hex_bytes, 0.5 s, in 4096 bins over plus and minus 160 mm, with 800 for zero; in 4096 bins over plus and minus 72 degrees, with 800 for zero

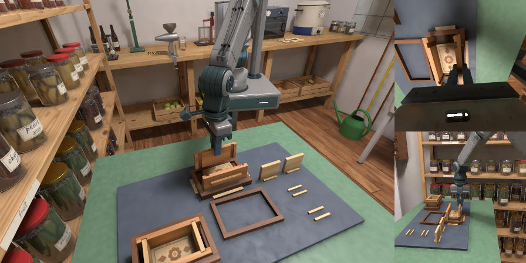R 39 404 475, 0 100 0, -34 0 94, 11. Base. Camera 516, -3 57 82, 100 5 0

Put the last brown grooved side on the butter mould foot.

8007F58C680E7F980DFFF800800800
